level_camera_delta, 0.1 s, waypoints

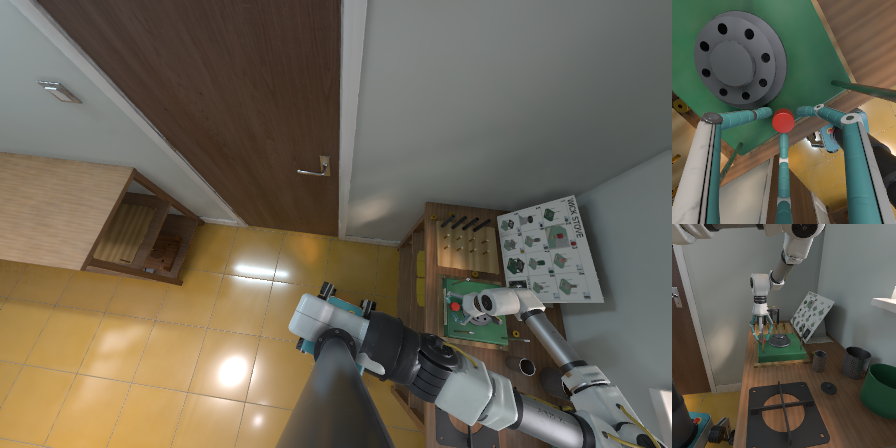R 488 1063 54, 0 100 0, -96 0 -29, 43, tips 0 -28 199, 25 14 200, -24 14 199. Base. Camera 1138, -1 93 37, 100 1 0

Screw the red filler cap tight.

R500500500500396500499t500500500i500500500m500500500 B500500500
